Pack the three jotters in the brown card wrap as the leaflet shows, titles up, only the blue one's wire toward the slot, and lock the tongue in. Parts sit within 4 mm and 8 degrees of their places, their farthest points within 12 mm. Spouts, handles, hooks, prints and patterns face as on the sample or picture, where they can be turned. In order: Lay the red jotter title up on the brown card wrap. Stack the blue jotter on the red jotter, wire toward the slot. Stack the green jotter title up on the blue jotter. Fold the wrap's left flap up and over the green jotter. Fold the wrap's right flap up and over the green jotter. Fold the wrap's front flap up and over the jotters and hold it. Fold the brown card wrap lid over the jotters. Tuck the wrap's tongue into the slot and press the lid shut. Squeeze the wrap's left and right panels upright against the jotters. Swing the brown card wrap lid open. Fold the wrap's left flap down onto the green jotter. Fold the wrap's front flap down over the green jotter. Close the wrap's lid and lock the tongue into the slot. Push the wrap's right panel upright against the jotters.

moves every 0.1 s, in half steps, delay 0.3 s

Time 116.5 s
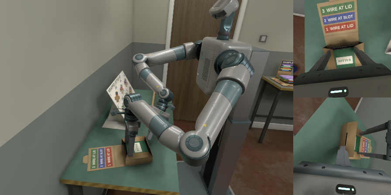C525 R512657450465578448417449479000e495576555 L486659432494600498476501597099e549606374

R491490499
R489500498
R489506498
R489510498
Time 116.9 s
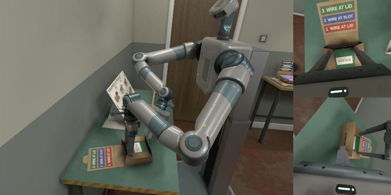C525 R511655451466579449416450478000e495574555 L486659432494600498476501597099e549606374

R491514499
R493518500
R494520498
R496520499
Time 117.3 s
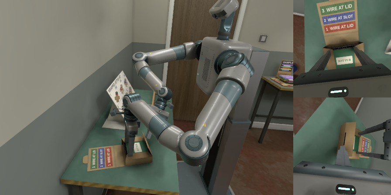C525 R510656450467579449416450478000e495574555 L486659432494600498476501597099e549606374

hold
hold
hold
hold
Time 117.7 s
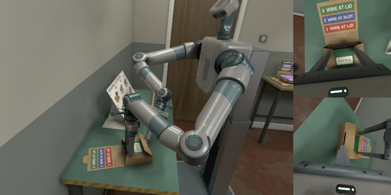C525 R509656450466578448417449479000e495575555 L486659432494600498476501597099e549606374

L503512502
L503492502
L499470502501498498500e487476494
L487454501505488496500e477460491
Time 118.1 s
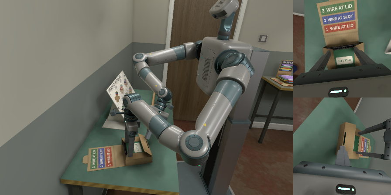C525 R509656450465578448417449479000e495575555 L486659432494600498476501597099e549606374

L471448497508474496460e471460497
L457464495510464492460
L450484495511456491460
L448498494512454489478
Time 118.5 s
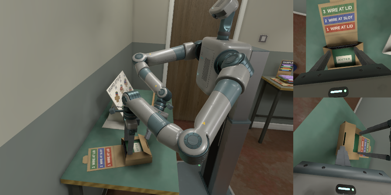C525 R509656450465578448417449479000e495575555 L484654432496600500471499596081e546601373

L446504494514452490500
L447506493514452490500
L447506495513452492500
L446506494513452492500
